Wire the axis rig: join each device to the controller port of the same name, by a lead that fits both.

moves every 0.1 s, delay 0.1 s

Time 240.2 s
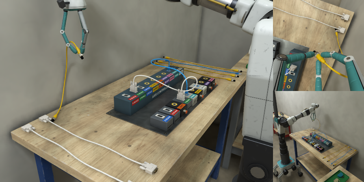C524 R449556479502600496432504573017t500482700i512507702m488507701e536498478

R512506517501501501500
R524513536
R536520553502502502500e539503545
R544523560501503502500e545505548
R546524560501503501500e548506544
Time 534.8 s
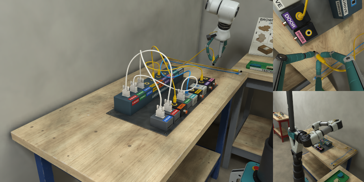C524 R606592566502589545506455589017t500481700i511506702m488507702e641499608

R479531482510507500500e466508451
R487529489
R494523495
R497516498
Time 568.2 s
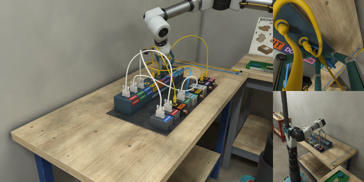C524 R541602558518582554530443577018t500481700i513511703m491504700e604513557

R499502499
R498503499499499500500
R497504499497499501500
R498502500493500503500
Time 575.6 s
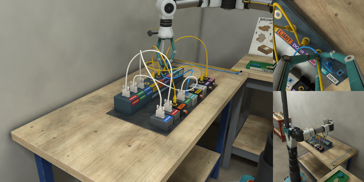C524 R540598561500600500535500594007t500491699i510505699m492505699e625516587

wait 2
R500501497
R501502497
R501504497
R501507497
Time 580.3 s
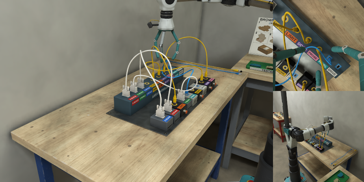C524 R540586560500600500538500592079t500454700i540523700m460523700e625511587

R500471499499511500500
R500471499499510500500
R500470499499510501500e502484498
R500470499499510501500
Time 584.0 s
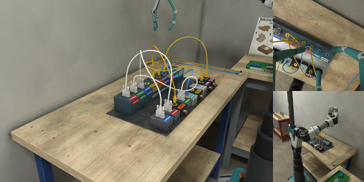C524 R535551574498600497562504579078t500455700i539523700m461523700e622494597

R558498520493479504500t500512500i489494500m511494500
R571498525491474505500t500513500i489493500m511494500
R577499527490471505500t500513500i489493500m511493500
R580499528489471503500t500502499i498499499m502499499
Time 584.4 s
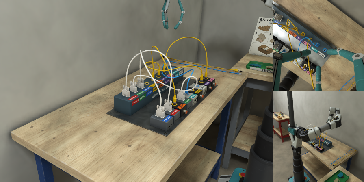C524 R550551579495599490546511588045t500472700i525515700m475515700e638496610

R580499528488470502500t500512496i485491495m515491495
R579499528488470501500t500503500i497498500m503498500e569522527
R579499527488470500500t500502501i498499501m502499501
R578499527488470499500t500504500i494497499m506497499
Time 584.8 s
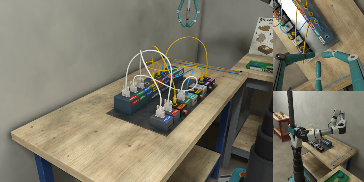C524 R574551588496597477515523596017t500484698i513507697m487507697e661504623

R577500527488470499500t500519493i476486490m524486490
R575504527488469498500t500503499i496498499m504498499
R571511526488469497500t500491503i510506504m490506504
R564526523488469495500e537516503
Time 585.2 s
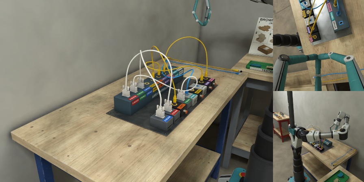C524 R599551596506594465484535592000t500492696i505502696m495502695e680510627

R556541521489469494500t500496502e529515502
R549555518489469493500e521512501
R545563516490469493500e514513501
R544567515490469492500e507514501
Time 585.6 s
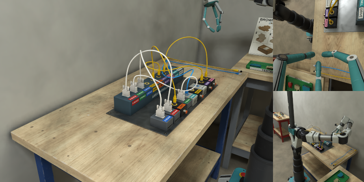C524 R619561603523588458458548577021t500483700i515508699m485508699e690515628

R543568515491469492500
R543569514492470491500
R541569513493470491500e495520501
R537567509493471491500e487513501
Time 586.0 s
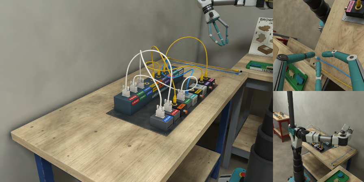C524 R634582609544581461440559555021t500483700i515508699m485508699e691520628

R531565505494472491500e481512501
R523561500496475491500e476513500
R517557497497478492500
R511545495498482494500
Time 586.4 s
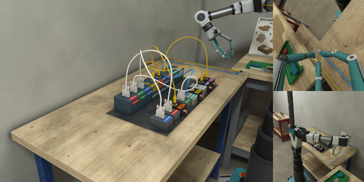C524 R646603612562573471434569531021t500483700i515508699m485508699e686525629

R508534495499487496500
R504520496500492498500
hold
hold
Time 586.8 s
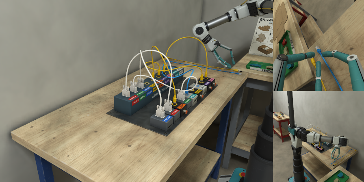C524 R649614612570568480434573519021t500483700i515508699m485508699e680529628

hold
hold
R506501498500502500500
R513504497499503499500
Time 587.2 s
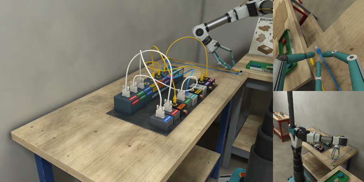C524 R649616612571568482434573518021t500483700i515508699m485508699e679530628

R521508495499506498500
R527511494499507497500
R527513494
R525515493500504498500
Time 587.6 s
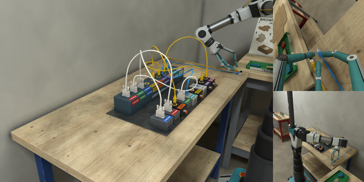C524 R656619610571566477437575521021t500483700i515508699m485508699e684531628

R518515494
R512514495
R506511497500501500500
R503508498
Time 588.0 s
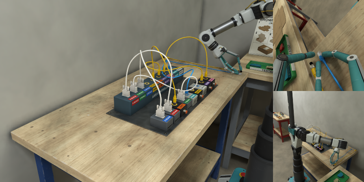C524 R661624609571566475438576522021t500483700i515508699m485508699e688533628

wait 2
R501502498i501503501
Ri501504501m500504501
hold
Ri502505502m499505502
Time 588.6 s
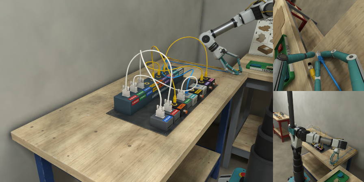C524 R661625609571566475438576522019t500483700i514506699m485506699e688534628

Ri487495499m513496499
Ri485496499m515496499
Ri489498500m511498500
Ri490502499m510502499
Rm510503499
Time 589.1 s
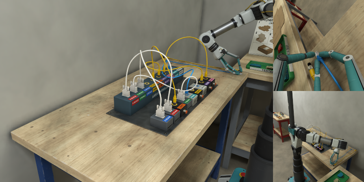C524 R661625609571566475438576522013t500483700i511502700m489502700e688534628

R501500499
Rm509503498
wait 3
R501494499500500501500
R501487498501500502500
R501478498501500504500
R501471498502500505500m510499497
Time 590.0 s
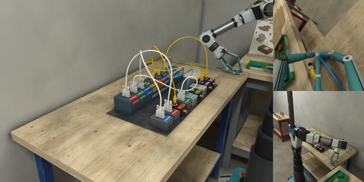C524 R662624609571566475438575522014t500483700i510504702m489505701e689534628

R501471498502500505500m510498497
R501474498e514486500
R501483498501500502500e508490500
Re504493500
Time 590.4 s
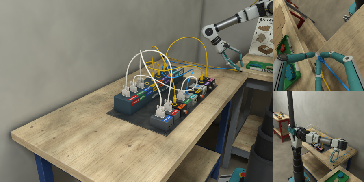C524 R662616609567570476434571524015t500483700i510505702m489506701e695530628

Rm510497497
hold
hold
hold
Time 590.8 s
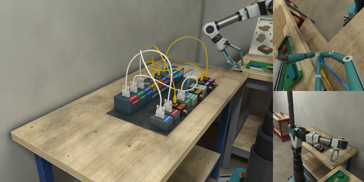C524 R662614609567571476434571524015t500483700i510505702m489506701e696528628

Rt500511500
hold
hold
hold
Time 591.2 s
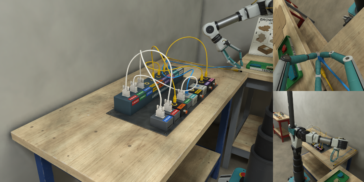C524 R662614609567571476434571524009t500492700i510505702m489506701e695528628

hold
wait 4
R497494496501503503500
R493489492502506505500
R486481484505512510500
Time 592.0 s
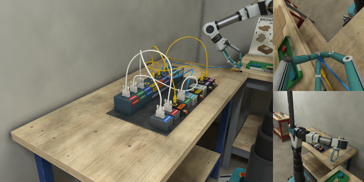C524 R661614608566571476433570525007t500494700i510505702m489506701e696528628

R481474478507517514500
R476468472510522517500
R474465469512524518500
R472464467513525518500
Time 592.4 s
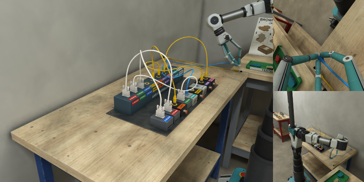C524 R656608603553580472430560539007t500494700i510505702m489506701e703525627

R472464465514526517500
R471465464515526516500
R471465464517526515500
R470466463518526514500
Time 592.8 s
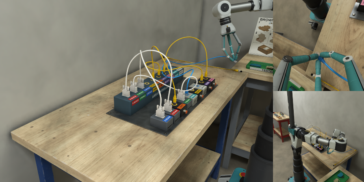C524 R644597592526593475436536568007t500494700i510505702m489506701e711523625

R469466463519526513500e489482501
R468467462519526511500
R467467462520525509500
R467468462520525507500
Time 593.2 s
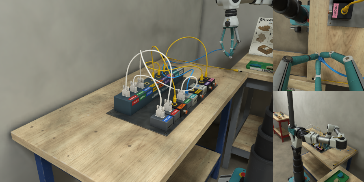C524 R633587582508599491455512588007t500494700i510505702m489506701e708517626

R469470464520524506500
R474475470516521504500
R481481477513516503500e451471494
R489489486
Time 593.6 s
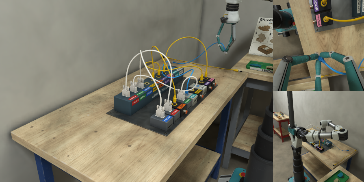C524 R623579573503599510478491597007t500494700i510505702m489506701e687507627

R495494493
hold
hold
hold
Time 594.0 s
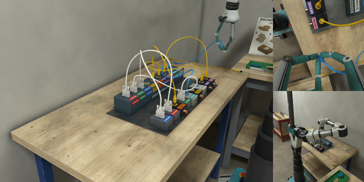C524 R621577571502599515483486598007t500494700i510505702m489506701e679502625

R500499498
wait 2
R500499499
R501499501 B499502500
R502499503 B499504500
